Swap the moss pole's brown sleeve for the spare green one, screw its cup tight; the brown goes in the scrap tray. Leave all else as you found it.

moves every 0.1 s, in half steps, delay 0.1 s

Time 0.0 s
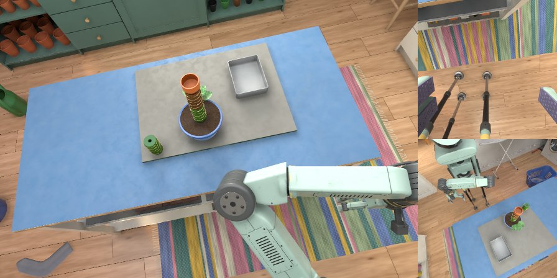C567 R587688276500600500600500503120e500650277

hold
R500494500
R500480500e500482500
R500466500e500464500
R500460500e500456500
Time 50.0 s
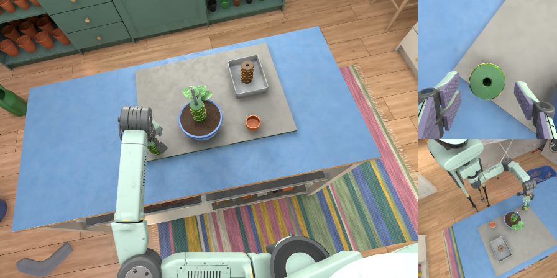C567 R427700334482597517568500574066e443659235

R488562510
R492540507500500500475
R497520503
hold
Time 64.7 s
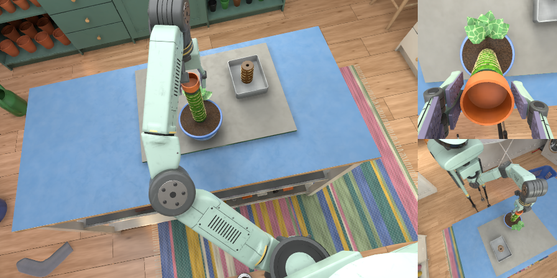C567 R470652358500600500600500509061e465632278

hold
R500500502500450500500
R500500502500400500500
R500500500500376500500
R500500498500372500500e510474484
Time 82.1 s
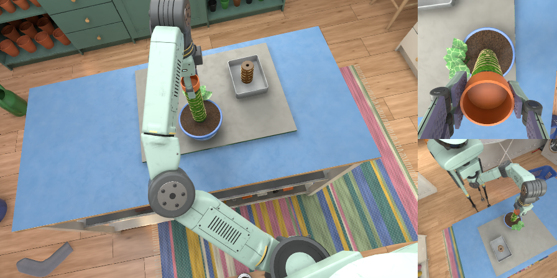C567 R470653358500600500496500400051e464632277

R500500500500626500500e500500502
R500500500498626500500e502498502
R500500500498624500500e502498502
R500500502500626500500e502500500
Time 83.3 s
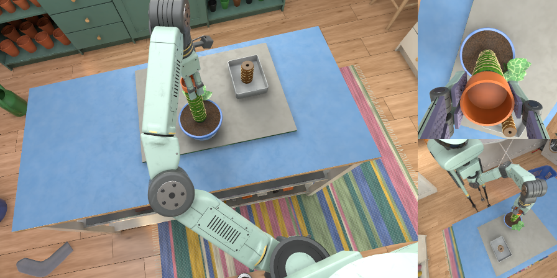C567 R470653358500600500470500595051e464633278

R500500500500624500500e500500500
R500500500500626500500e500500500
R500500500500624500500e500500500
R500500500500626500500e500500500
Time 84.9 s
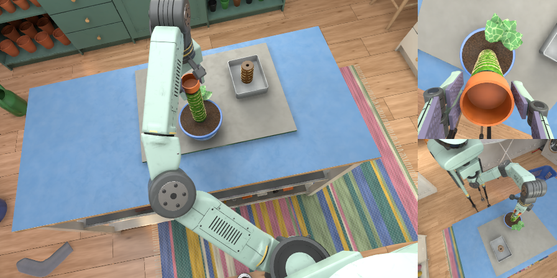C567 R470653358500600500564500577061e466629276

R500498500500376500500
R500500500500376500500e505492495
R498500500502376500500e498498498
R498500500502374500500e497502497
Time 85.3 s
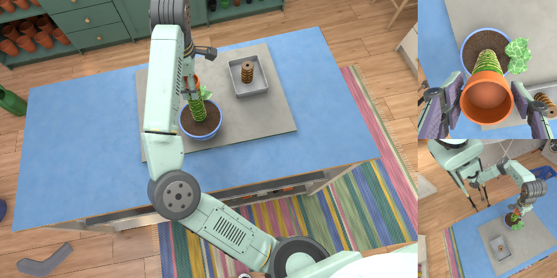C567 R470653358500600500480500598061e467627275

R500500500500376500500e500500500
R502500500500376500500e500500500
R500500500500378500500e500500500
R500500500500376500500e500502500
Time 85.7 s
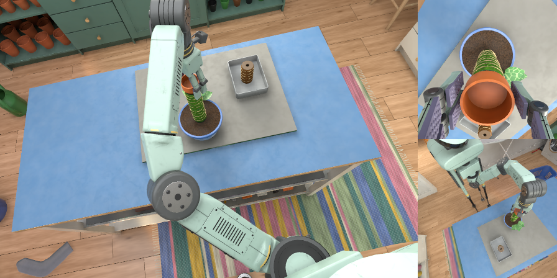C567 R470653358500600500412500547061e467627275

R500500500500374500500e500502500
R500500500500374500500e500500500
R500500500500376500500e500500498
R500500500500374500500e500500498
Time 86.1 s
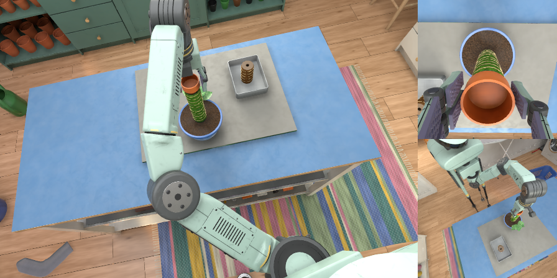C567 R470653358500600500408500460061e467627275

R500500500500376500500e500500500
R500500500500374500500e498500500
R500500500500374500500e500500502
R500500500500376500500e500500500
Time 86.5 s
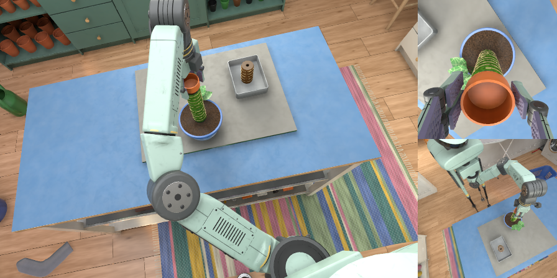C567 R470653358500600500463500407061e467627275

R500500500500374500500e500500500
R500500500500376500500e500500500
R500500500500376500500e500500500
R500500500500374500500e500500500
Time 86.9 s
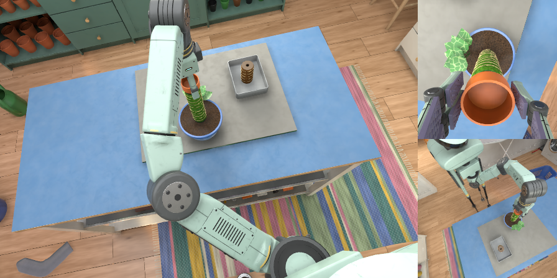C567 R470653358500600500558500418061e467627275

R500500500500382500486e500500500
R500500500500422500500
hold
hold
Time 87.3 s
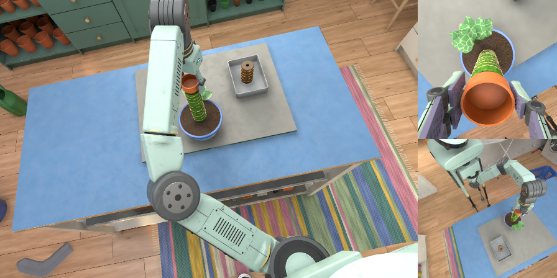C567 R470653358500600500593500462052e467626275

hold
hold
hold
R500500500500544500500
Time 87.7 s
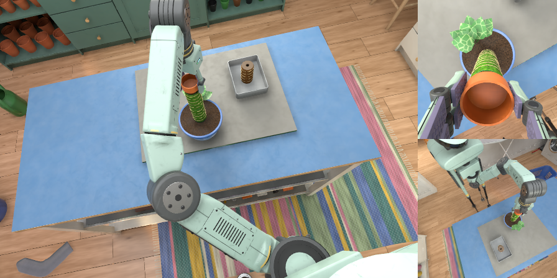C567 R470653358500600500593500462052e467626274

R500500500500590500500
R500500500500612500500
R500500500500614500500
R500500500500612500500
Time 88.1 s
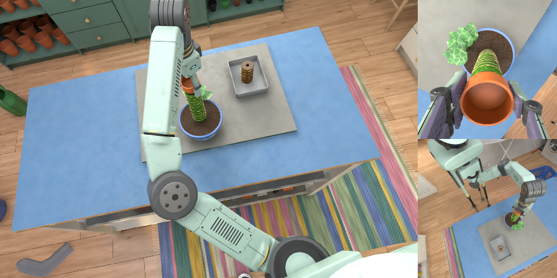C567 R470653358500600500546500411052e465630276

R500500500500616500500
R500500500500612500500
R500500502500614500500
R500500502500614500500e499504504
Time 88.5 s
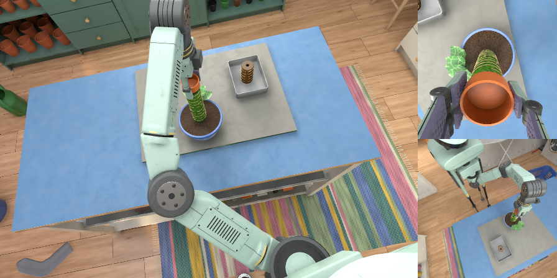C567 R470653358500600500467500406052e464634278

R500500502500616500500e502496498
R500500500500612500500
R500500502500614500500e502500500
R500500502500614500500e502496498
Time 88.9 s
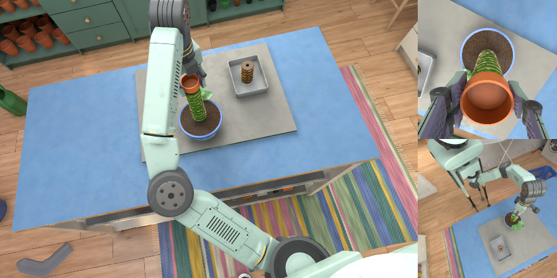C567 R470653358500600500408500460052e464634278

R500500500500614500500
R500500502500614500500e500500500
R500500500500614500500e502496498
R500500500500616500500e500496498
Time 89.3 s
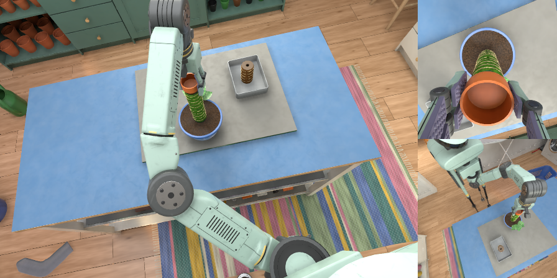C567 R470653358500600500408500539052e464633278

R500500500500614500500e500500500
R500500500500616500500e500500500
R500500500500612500500e502500500
R500500500500614500500e500500500
